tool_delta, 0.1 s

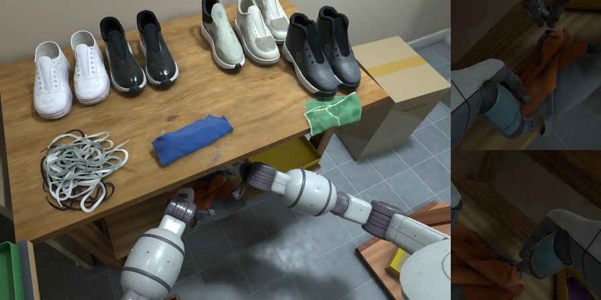R -4 1055 614, -21 95 24, -62 -32 72, 1, tips 22 48 154, 30 70 155, 6 69 155. L -122 1111 457, 2 99 -11, 16 -11 -98, 28, tips 21 -33 153, 30 -82 155, 6 -82 154. Base. Camera 1495, 1 83 56, 100 -1 0

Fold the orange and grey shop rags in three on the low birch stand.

R512514503494504489499t500503500i500495500m500497500 L500500501500500500501t499500500i500499500m500500500 B500500500
